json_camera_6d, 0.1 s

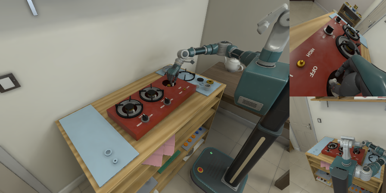R 222 -111 1136, 3 81 59, -76 40 -52, 9, tips 15 30 124, 15 64 126, 7 44 71, -10 40 64, -22 39 58. Base. Camera 1558, -4 -79 -61
{"arm": {"position": [0.222, -0.111, 1.136], "rotation": [0.655, 0.432, -0.621, -0.756, 0.402, -0.517], "gripper": 0.009, "thumb": [0.015, 0.030, 0.124], "index": [0.015, 0.064, 0.126], "middle": [0.007, 0.044, 0.071], "ring": [-0.010, 0.040, 0.064], "little": [-0.022, 0.039, 0.058]}, "base": [0.000, 0.000, 0.000]}

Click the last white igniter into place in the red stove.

{"arm": {"position": [0.223, -0.119, 1.130], "rotation": [0.655, 0.440, -0.614, -0.756, 0.374, -0.538], "gripper": 0.009, "thumb": [0.015, 0.030, 0.124], "index": [0.015, 0.064, 0.126], "middle": [0.007, 0.044, 0.072], "ring": [-0.010, 0.040, 0.066], "little": [-0.022, 0.040, 0.059]}, "base": [0.000, 0.000, 0.000]}
